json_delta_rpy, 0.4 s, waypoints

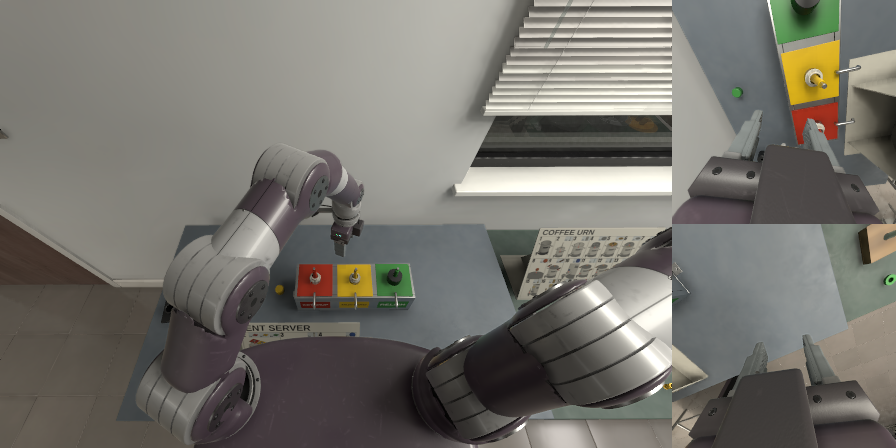R 178 -439 984, 1 -1 -100, -28 -96 0, 52. L 456 -26 1010, -1 0 -100, -93 38 1, 60. Base. Head 0 55. Camera 14 -2 1736, 57 0 -82, 0 -100 0

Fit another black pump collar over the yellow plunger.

{"right": {"position": {"x": 0.0, "y": -0.5, "z": -0.3}}, "left": {"position": {"x": 5.9, "y": 13.6, "z": -17.5}, "rotation": {"roll": 0.9, "pitch": -0.4, "yaw": 2.3}}, "base": {"forward": 0.1, "left": 0.0, "turn_left": 0.0}, "head": {"pan": 0.2, "tilt": 0.1}}
